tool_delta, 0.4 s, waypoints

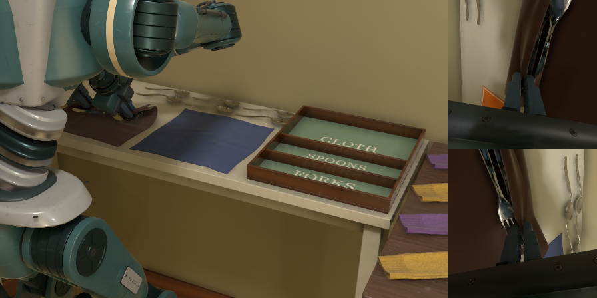R -225 688 1508, 27 79 55, 34 -62 71, 6. L -342 689 1567, 27 79 54, -34 61 -72, 6. Base. Camera 719, 0 46 89, 100 -1 0

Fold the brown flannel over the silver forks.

R488507506500495506499 L512486511500505506499 B495485537
